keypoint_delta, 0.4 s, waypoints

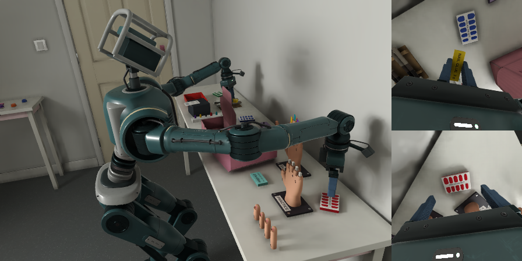R 385 576 772, 0 100 0, -40 0 -91, 109. L 158 552 1582, 14 98 -12, -45 -4 -89, 23. Base. Camera 662, -4 42 91, 100 9 0

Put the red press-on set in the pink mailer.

R502575498504499499502500500 L500500500502500504498500496 B500500500
